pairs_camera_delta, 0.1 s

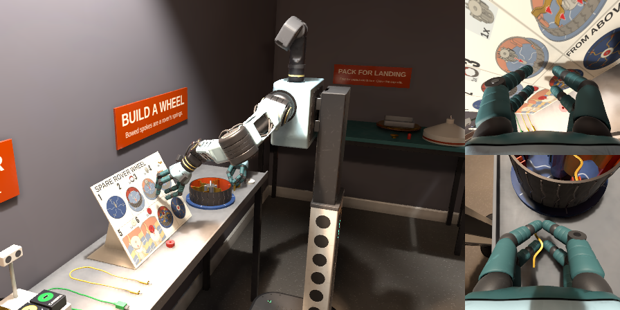R 6 130 1991, -30 89 -35, -90 -14 41, 0, tips 19 -7 132, 19 7 132, -19 8 132, -19 -11 131. L -257 134 1537, -68 68 28, 69 47 55, 28, tips 18 22 132, 19 -22 131, -19 -22 131, -19 22 131. Base. Camera 762, 2 -95 -30

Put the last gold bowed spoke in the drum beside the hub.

R: position x=+0 y=+0 z=+0 grip=+1 thumb thumb_x=+0 thumb_y=+4 thumb_z=-3 index index_x=+0 index_y=-8 index_z=-4 middle middle_x=+0 middle_y=-7 middle_z=-4 ring ring_x=+0 ring_y=+6 ring_z=-3 | L: position x=+0 y=+0 z=+0 grip=-1 index index_x=+0 index_y=+0 index_z=+0 middle middle_x=+0 middle_y=+0 middle_z=+0 | base forward=+0 left=+0 turn_left=+0.0
